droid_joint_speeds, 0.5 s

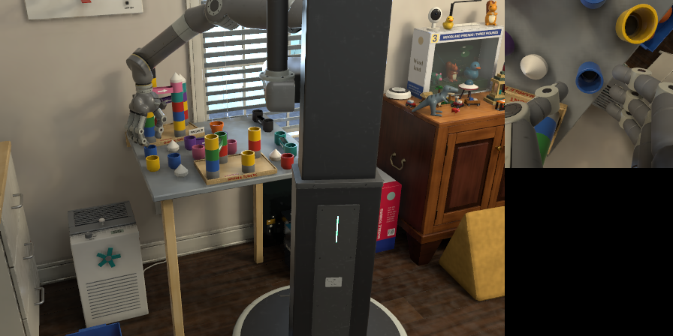R joints -46 84 23 45 -45 65 -91, 474 596 810, 0 0 -100, -75 66 0, 58, tips 0 -41 176, 30 39 178, 0 40 179, -30 39 178. Torso joints 893. Base. Camera -1356 247 1526, 91 -2 -42, -2 -100 -1

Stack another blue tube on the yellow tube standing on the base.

[-0.03, 0.13, -0.01, -0.13, 0.00, -0.01, -0.02, 0.62, 0.000, 0.000, 0.000, 0.000, 0.000, 0.000, 0.000, 0.000, 0.000, 0.000, 0.000, 0.000, 0.000, 0.000, 0.000, 0.000]
